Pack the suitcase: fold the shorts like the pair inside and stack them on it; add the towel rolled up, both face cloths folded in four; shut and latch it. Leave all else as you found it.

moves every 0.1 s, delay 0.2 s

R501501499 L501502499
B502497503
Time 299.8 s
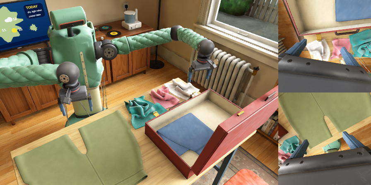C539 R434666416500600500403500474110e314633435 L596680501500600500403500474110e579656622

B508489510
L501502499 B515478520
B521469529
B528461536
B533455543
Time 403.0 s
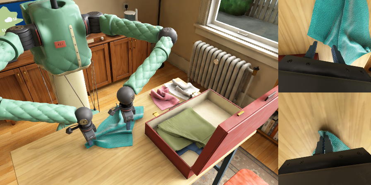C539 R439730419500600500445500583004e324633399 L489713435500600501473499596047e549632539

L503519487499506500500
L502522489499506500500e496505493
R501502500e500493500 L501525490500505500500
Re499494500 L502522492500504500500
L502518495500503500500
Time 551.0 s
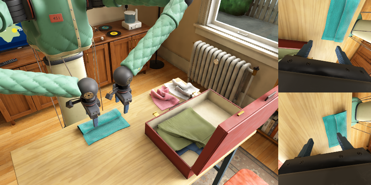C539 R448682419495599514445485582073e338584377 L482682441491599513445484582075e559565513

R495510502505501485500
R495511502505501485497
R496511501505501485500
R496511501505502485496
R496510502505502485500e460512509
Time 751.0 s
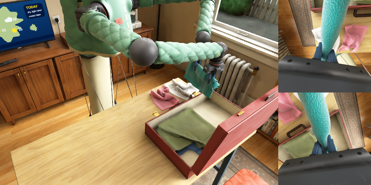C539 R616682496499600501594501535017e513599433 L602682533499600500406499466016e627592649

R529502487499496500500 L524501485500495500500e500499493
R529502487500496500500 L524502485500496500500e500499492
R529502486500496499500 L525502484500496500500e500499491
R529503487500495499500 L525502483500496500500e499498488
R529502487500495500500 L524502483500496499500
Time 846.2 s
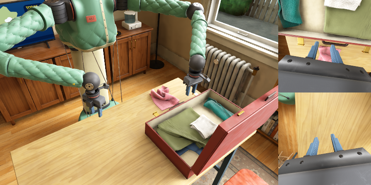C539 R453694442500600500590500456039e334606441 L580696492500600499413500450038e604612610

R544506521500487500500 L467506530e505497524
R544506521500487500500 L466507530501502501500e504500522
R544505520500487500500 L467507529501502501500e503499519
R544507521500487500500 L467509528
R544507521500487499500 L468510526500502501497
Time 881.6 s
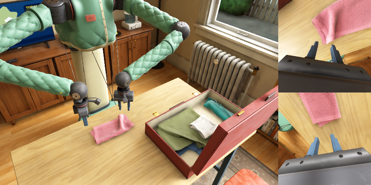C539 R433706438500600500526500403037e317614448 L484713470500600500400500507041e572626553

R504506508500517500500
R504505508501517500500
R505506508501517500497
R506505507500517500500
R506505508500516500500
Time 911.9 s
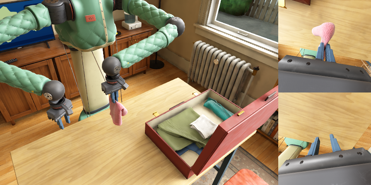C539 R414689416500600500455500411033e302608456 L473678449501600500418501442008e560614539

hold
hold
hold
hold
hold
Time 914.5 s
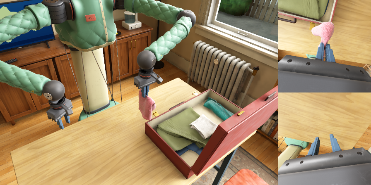C539 R414689416500600500455500411033e302608456 L518672454500600500417500444008e582610562

L542502505
L543503505
L542504506
L542504506
L542505506e511495519
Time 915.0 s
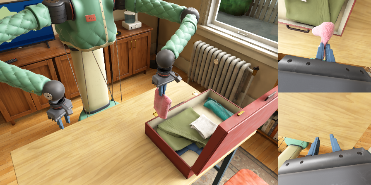C539 R414689416500600500455500411033e302608456 L540673457500600500417500444008e589610573

L540506507e511494520
L539505508e510495518
L540505509e510496519
L537506510
L537508511
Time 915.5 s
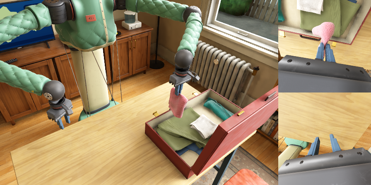C539 R414689416500600500455500411033e302608456 L562674461500600500417500444008e594610581

L536512512
L535516513
L534521513e508502520
L532523513e507503518
L526521511e506504516
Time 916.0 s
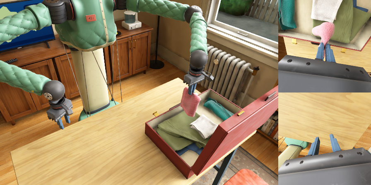C539 R414689416500600500455500411033e302608456 L581680468500600500417500444008e598613590

L520517509e505503514
L511509505e504499510
Le503496506
hold
L501502499
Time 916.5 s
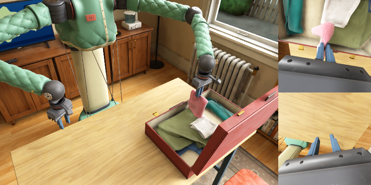C539 R414689416500600500455500411033e302607456 L591687472500600500417500444008e599615594

hold
hold
hold
L502503499
hold
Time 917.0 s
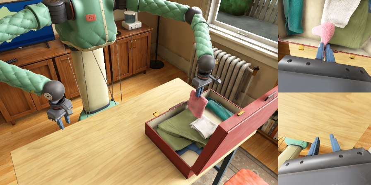C539 R414689416500600500455500411033e302607456 L591687472500600500417500444008e599615594

hold
hold
hold
hold
hold
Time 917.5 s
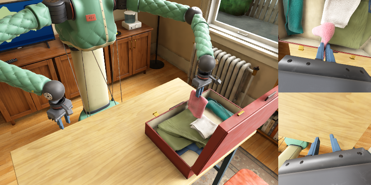C539 R414689416500600500455500411033e302607456 L591688472500600500417500444008e599616594

hold
hold
hold
hold
hold
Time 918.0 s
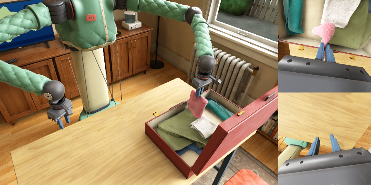C539 R414689416500600500455500411033e302607456 L591688472500600500417500444008e599616594

hold
hold
hold
hold
hold
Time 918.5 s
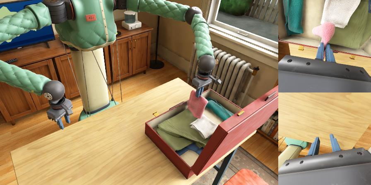C539 R414689416500600500455500411033e302607456 L591688472500600500417500444008e599616594

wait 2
L501505500
L500510500501501499500
L498515499502500498500
L496517498502500497500
L495517497502500497500
L495515497502500497500
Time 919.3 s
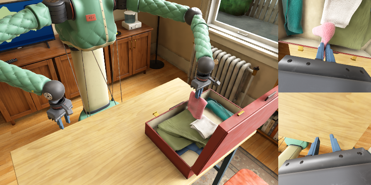C539 R414689416500600500455500411033e302607456 L590691472502600502418503443008e598617592

L493513495502500497500
L492511493502501496500
L491510492503501496500e496495488
L490510492503500496500e496494489
L489510491503500496500e495496488
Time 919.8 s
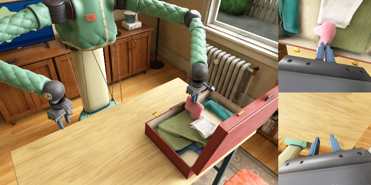C539 R414689416500600500455500411033e302607456 L585698469508600505418510444007e595619586

L489510491503500496500
L489510492503500496500
L490511492502500496500
L491511492502500496500
L492511493503500496500
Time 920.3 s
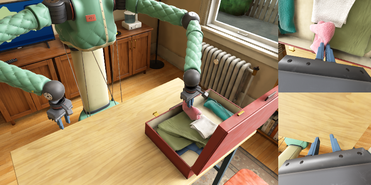C539 R414689416500600500455500411033e302608456 L579702465516598511419519444007e590620577

L490511492503500497500
L490511492502500497500
L491511493502501496500
L491511493503501496500e492496486
L491511492503500496500
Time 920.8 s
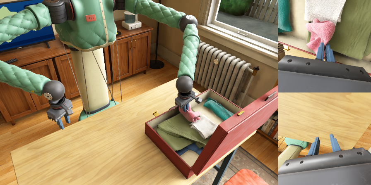C539 R414689416500600500455500411033e302608456 L573707461522597514420526445007e585622569

L490511492502500496500
L491512493503500496500
L491511492503500496500
L491511492503500496500
L491511492503500496500
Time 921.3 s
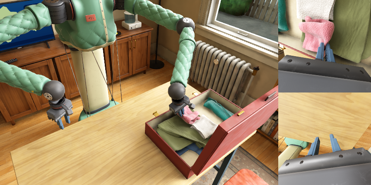C539 R414689416500600500455500411033e302608456 L567712457529594519423535447007e579624561

L491511493502500496500
L490511493502500497500
L493510494
L495508496501500499500
L499505498
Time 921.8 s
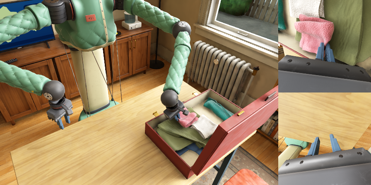C539 R414689416500600500455500411033e302608456 L561717453534591523425542448007e572627554

hold
L501502499
hold
hold
hold
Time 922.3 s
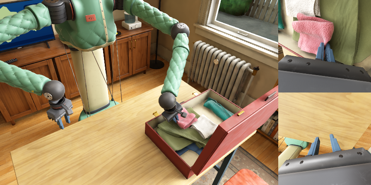C539 R414689416500600500455500411033e302608456 L560718453535591524425542448007e571628553

L500506499
L500510498500501500510e500497499
L500509498500501500505
L500505498500500500517
L500503499
L499501498500500500525
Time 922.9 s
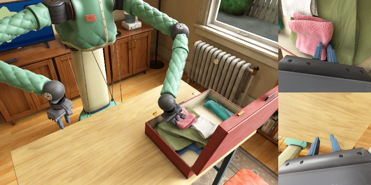C539 R414689416500600500455500411033e302608456 L559721452535591523425542449016e570628552

L498499497
L496495496
L493489494498500502500
L491483492497500504500
L494478495496500507500
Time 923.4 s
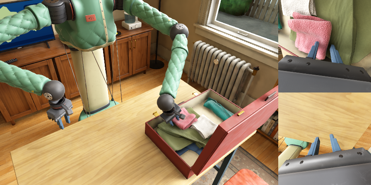C539 R414689416500600500455500411033e302608456 L557719451535591523425542449038e570627551

L497475497494500510503e519485518
L504476501492500512500e525485527
L510478505491500514500
L516483508492500513500
L520488508493500512500
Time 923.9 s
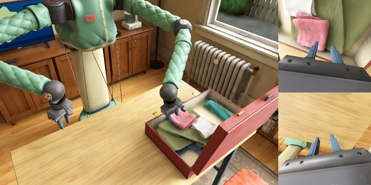C539 R414689416500600500455500410033e302608456 L556705450520597512420523445041e579623561

L514494504495500507500
hold
L500502498500500501500
hold
hold
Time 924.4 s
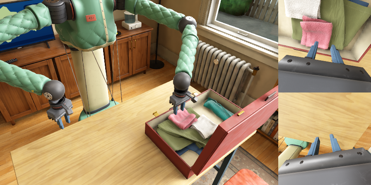C539 R414689416500600500455500411033e302608456 L561700452506600503417507444041e585623569

L506503502
L511503503500500501497
L517504503499500502500
L520506503
L520508503499500502500
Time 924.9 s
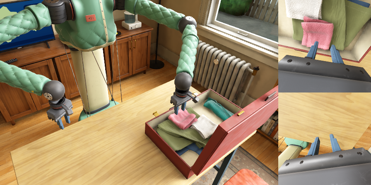C539 R414689416500600500455500411033e302608456 L564700453505600503417506444038e586624571

L518508502499501502500e506497509
L517509502499501502500
L517510502499500502500
L516512503499500501500
L515512502
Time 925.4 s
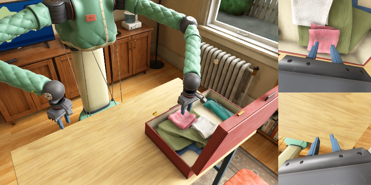C539 R414689416500600500455500411033e302607456 L573704454501600501417502444038e588626574

L514515501499500501500
L513518501500500501497
L510520500
L506519499
L504520500e502501504
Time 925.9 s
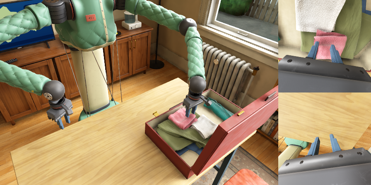C539 R414689416500600500455500411033e302607456 L581711455500600501417500444035e587630575

L503520500
L502517500
L501513499
L501508499
hold
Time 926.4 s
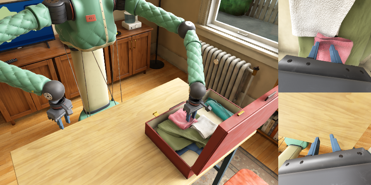C539 R414689416500600500455500411033e302608456 L582720456500600501417500444035e586634574

hold
L502497499
L502491498
L502484498499500500500
L501478499
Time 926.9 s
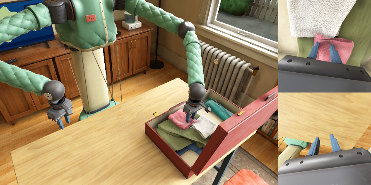C539 R414689416500600500455500411033e302608456 L581719455500600501417500444035e586633574

L501475500
L501476501e508482506
L501475500e508480506
L500475501e508482507
L500477503e509484510
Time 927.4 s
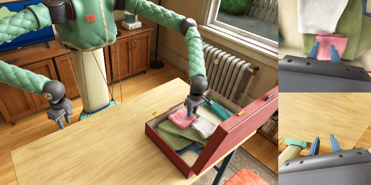C539 R414689416500600500455500411033e302607456 L581706455500600499417500445035e589626576

L500477502e508483508
L501481502
L500487502
L501495501
L501500500
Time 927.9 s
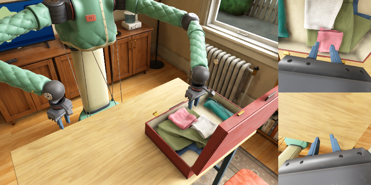C539 R414689416500600500455500411033e302608456 L581693457500600500417500444035e592620579

hold
hold
L504496497499504499500
L506488494498507497504
L508479491496510496500
L510475490495513495507
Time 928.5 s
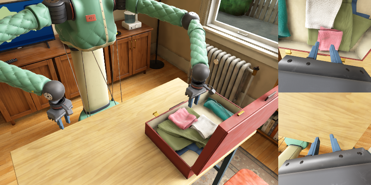C539 R414689416500600500455500411033e302608456 L581690456501600499415500448035e592618579

L511473489495514494500
L512473488495514494500e505479506
L512474489495514495500e506478509
L511475489494514494505
L511477489495514493500
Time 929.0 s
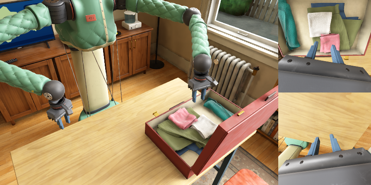C539 R414689416500600500455500411033e302608456 L586675451510599488405506470042e593610580

L511475488495514493500
L511478489496513492500
L511478489496512491503
L510478489496512491500
L511479489496513491500e504483509
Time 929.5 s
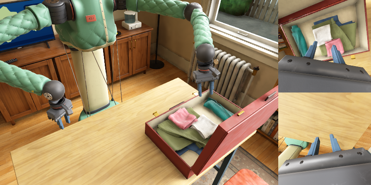C539 R414689416500600500455500411033e302608456 L591661445519595475402518494050e594604581

L511479489496513491500e504483509
Re494498504 L511479489496512491505e503484507
L510482489496512491500e503487507
L510482489496513491500e504490510
L509484491496510493500e504489509
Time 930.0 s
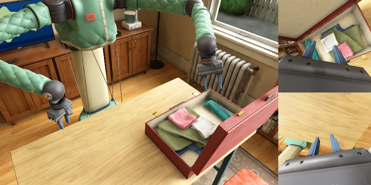C539 R414689416500600500455500411033e302608456 L596648439527589463408535515055e595597582

L507490494497507495500
hold
L503500499500501499500
hold
hold
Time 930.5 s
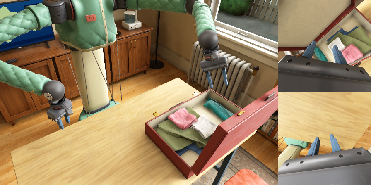C539 R414689416500600500455500411033e302608456 L599641436530584455414545526055e595595584

L503498499499502498500
L505493497499505495503
L507488495499507492500
L509484492499509490504
L511482490499510489500
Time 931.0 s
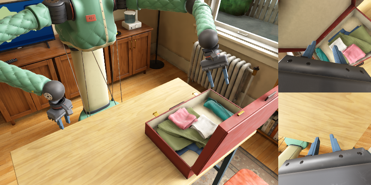C539 R414689416500600500455500411033e302608456 L600639435532582452418550530056e596594584

L512482488498510489500
L512482487498510489500
L513481485498511489500e500485503
L514481484499510489500
L514481483499509489500
